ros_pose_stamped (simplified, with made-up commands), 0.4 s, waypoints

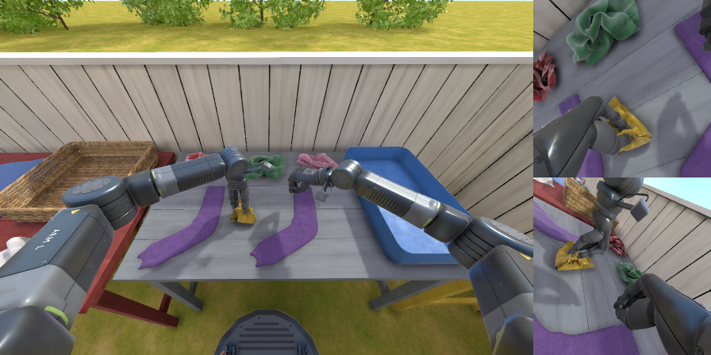R 539 -104 866, 15 19 -97, 60 76 24, 0, tips 14 43 123, 22 51 126, 4 50 126, -13 51 122, -27 53 110. L 483 81 825, -53 -6 -85, -84 -10 53, 3, tips 15 -33 126, 22 -50 126, 9 -51 127, -13 -47 122, -27 -49 110. Base. Head 0 43. Camera 96 -1 1386, 70 0 -71, 0 -100 0
right_pose: {position: {x: 0.5386, y: -0.1041, z: 0.8665}, orientation: {x: 0.326, y: 0.937, z: 0.116, w: 0.039}}
right_gripper: {position: 0.0000}
right_thumb: {thumb_x: 0.0139, thumb_y: 0.0425, thumb_z: 0.1230}
right_index: {index_x: 0.0218, index_y: 0.0511, index_z: 0.1259}
right_middle: {middle_x: 0.0040, middle_y: 0.0500, middle_z: 0.1255}
right_ring: {ring_x: -0.0127, ring_y: 0.0510, ring_z: 0.1219}
right_little: {little_x: -0.0272, little_y: 0.0532, little_z: 0.1096}
left_pose: {position: {x: 0.4830, y: 0.0811, z: 0.8247}, orientation: {x: 0.719, y: -0.637, z: -0.185, w: 0.208}}
left_gripper: {position: 0.0029}
left_thumb: {thumb_x: 0.0152, thumb_y: -0.0326, thumb_z: 0.1255}
left_index: {index_x: 0.0221, index_y: -0.0500, index_z: 0.1256}
left_middle: {middle_x: 0.0087, middle_y: -0.0511, middle_z: 0.1266}
left_ring: {ring_x: -0.0129, ring_y: -0.0468, ring_z: 0.1220}
left_little: {little_x: -0.0271, little_y: -0.0493, little_z: 0.1096}
base: {forward: 0.0000, left: 0.0000, turn_left: 0.000}
head: {pan: -0.001, tilt: 0.751}

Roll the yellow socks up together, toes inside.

right_pose: {position: {x: 0.5387, y: -0.1043, z: 0.8664}, orientation: {x: 0.326, y: 0.937, z: 0.116, w: 0.039}}
right_gripper: {position: 0.0005}
right_thumb: {thumb_x: 0.0141, thumb_y: 0.0445, thumb_z: 0.1223}
right_index: {index_x: 0.0211, index_y: 0.0484, index_z: 0.1247}
right_middle: {middle_x: 0.0035, middle_y: 0.0497, middle_z: 0.1253}
right_ring: {ring_x: -0.0127, ring_y: 0.0511, ring_z: 0.1219}
right_little: {little_x: -0.0271, little_y: 0.0532, little_z: 0.1095}
left_pose: {position: {x: 0.4884, y: 0.0816, z: 0.8221}, orientation: {x: 0.716, y: -0.625, z: -0.207, w: 0.231}}
left_gripper: {position: 0.0000}
left_thumb: {thumb_x: 0.0197, thumb_y: -0.0731, thumb_z: 0.1064}
left_index: {index_x: 0.0182, index_y: -0.0284, index_z: 0.1152}
left_middle: {middle_x: 0.0047, middle_y: -0.0391, middle_z: 0.1200}
left_ring: {ring_x: -0.0128, ring_y: -0.0473, ring_z: 0.1218}
left_little: {little_x: -0.0270, little_y: -0.0492, little_z: 0.1096}
base: {forward: 0.0001, left: 0.0000, turn_left: 0.000}
